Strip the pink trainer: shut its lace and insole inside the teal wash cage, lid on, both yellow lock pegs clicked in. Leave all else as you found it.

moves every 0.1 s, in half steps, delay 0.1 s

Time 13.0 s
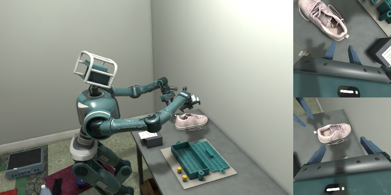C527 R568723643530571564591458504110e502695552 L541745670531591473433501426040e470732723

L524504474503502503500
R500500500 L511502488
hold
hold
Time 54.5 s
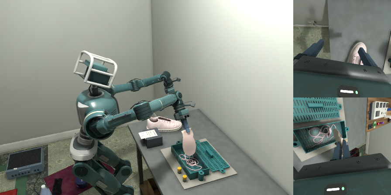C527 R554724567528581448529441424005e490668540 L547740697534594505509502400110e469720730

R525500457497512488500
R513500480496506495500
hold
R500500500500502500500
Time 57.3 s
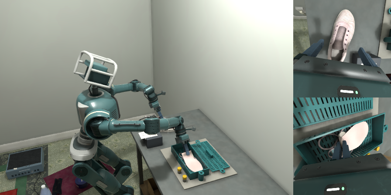C527 R555772578526587458523453415005e501694545 L518749662538593503508500400110e471720728

hold
hold
R500500500500500500520 L502516501
L507534502500502500500
L510554505
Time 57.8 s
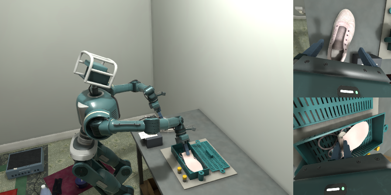C527 R555772578526587458523453415019e501694545 L518752662538593503508500400110e470721728

L512568507500502500500
L514570506
R500498500 L514562506500502500500
R499486502 L514548504
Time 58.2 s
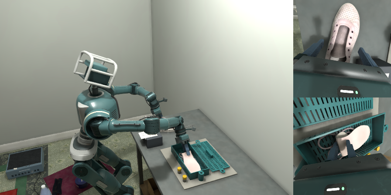C527 R555772578526587458523453415025e501694545 L521766664538593503506500400110e467727729

R494472508 L511536503500500500460
R492452515 L508520500500500500460
R489436518502500499500 L502506499500500500460
R491424517504498501500 L500500500500500500460
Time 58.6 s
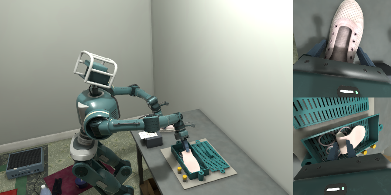C527 R553764580526587459523453415025e500691545 L523771664538593502506500400093e467730729

R497422509508498500509 L501500502500500500490
R513424494518496499500 L500500500500500500490
R531428476530494497500 L500500500500500500490
R545436462540492494500
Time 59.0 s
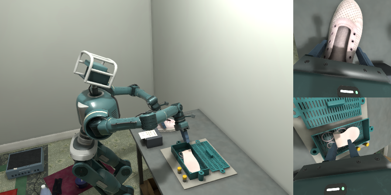C527 R556746580528592472525465410034e495683536 L523771664537593502506500400092e467730729

R551442455544490493500
R550446456544490493500
R543454462538492493500
R533464469527494494500
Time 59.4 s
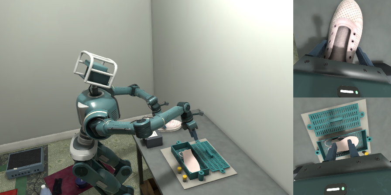C527 R566734571534594503531492405034e488685522 L523771664537593502506500400092e467730729

R521476479518496497500
R510488491510498499500
hold
hold
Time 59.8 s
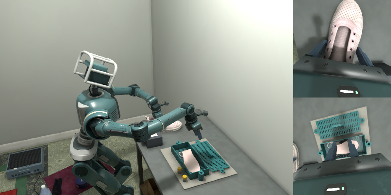C527 R569730568535593512532500405034e487686520 L523771664537593502506500400092e467730729

hold
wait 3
R508514506500500500540 L504484501
R515528510500500500540 L513472502500498500500
R526550517500500500540 L542476506500494500500
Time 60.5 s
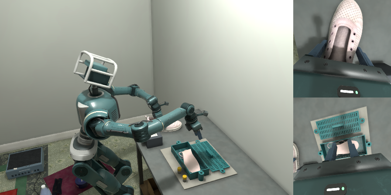C527 R570732569535593512532500405040e488687521 L524769664538593503506500400092e468728729

R536564523500500500540e527520534 L565490510500490500500
R544578529500500500534 L581496513500486500500
R545584531 L586498514498486499500
R545584531 L586498514499486498500
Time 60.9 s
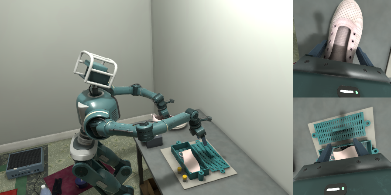C527 R577744573535593512532500405072e493691527 L535767666537593505513500401092e472727724

R544580529499502498500 L586498516500486500500
R536566523 L586498514500486500500
R525554515 L586496514499486498500
R520542511 L586496514499486498500
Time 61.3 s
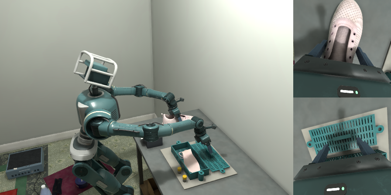C527 R586761579535593511531500405088e500701539 L554768669535593509524500403092e479725715

R517540508 L586496514499488498500
R514536506 L574502511501490498500
R511530503 L559504510501490498500
R507516502 L535514506
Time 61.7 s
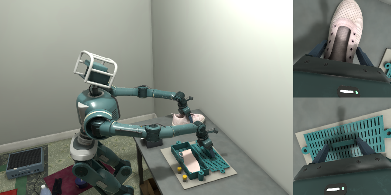C527 R590771581536593511531500405088e502708547 L573768672535593512533500406092e487720697

R502504501 L513520502
L501516502
L500506500
hold
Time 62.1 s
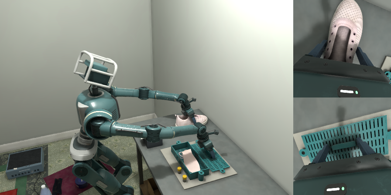C527 R590772581536593511531500405088e502708547 L576771673535593513535500406092e487721695

R500500500500500500460
R500500500500500500460
R500500500500500500460
R500500500500500500460
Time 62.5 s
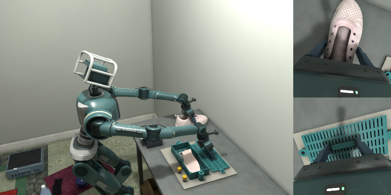C527 R590772581536593511531500405077e502708547 L576771673535593514535501406092e487721695

R501500502500498500460
R501500502500498500490
R500500500500500500490
R500500500500500500490 L500500500
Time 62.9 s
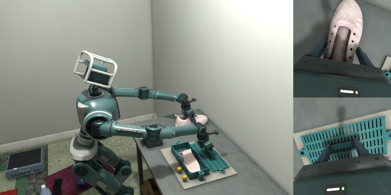C527 R590772581536593512532500405069e502708547 L576771673535593514535501406092e487721695

hold
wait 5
R500484500 L500500500499500498518
R500464500
R500436500
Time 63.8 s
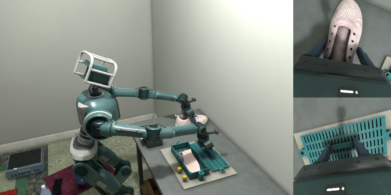C527 R590770581536593512532499405069e502708547 L576771673536592513534500406101e487721695

R496420499
R476414490 L500500500
R452422479 L500498500
R426450468 L498486499
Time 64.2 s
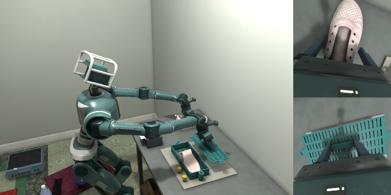C527 R587754580536592511532499405069e501700542 L576771673536592513535500406110e487721696

R408480463501502502500e448466401 L495470497
R400494459 L490452495
R401500461 L486438494
R417514466 L477428494
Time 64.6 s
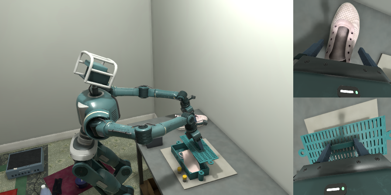C527 R565749571536592511531499405069e487692518 L574762672536592513535500406110e487718699

R438530475 L468428497
R467542487 L449438498
R488546495 L432446502
R498538501 L420452503
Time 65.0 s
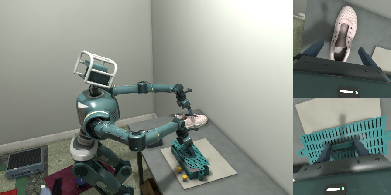C527 R557756567536593511531500405069e482695511 L564748671536592513535500406110e484714708

R500526500 L416456504
R500522500 L420460503
R500520500 L432466503
L449476503
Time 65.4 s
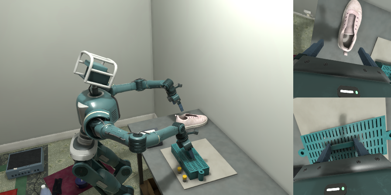C527 R557761567536593511531500405069e483697512 L547739672537592513535499406110e479713719

R500506500500500500500 L465484502e491486517
L483492499e495486510
hold
L500502500
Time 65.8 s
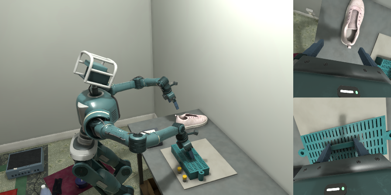C527 R557761567536593511531500405069e483697512 L542737673536592513535500406110e477711721

L500502500501500502500
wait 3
R500500500
hold
hold
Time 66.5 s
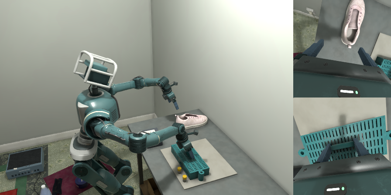C527 R557761567536593511531500405069e483697512 L542737673535593513535500406110e478711721

hold
R500500500500500500519
hold
hold
hold
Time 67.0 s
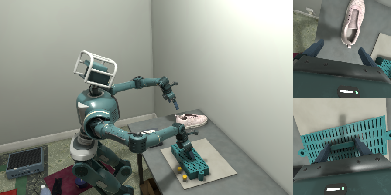C527 R557761567536593511531500405082e483697512 L542737673535593513535500406110e478711721

hold
R496492499
R491480497500500500460
R481462485500502500460
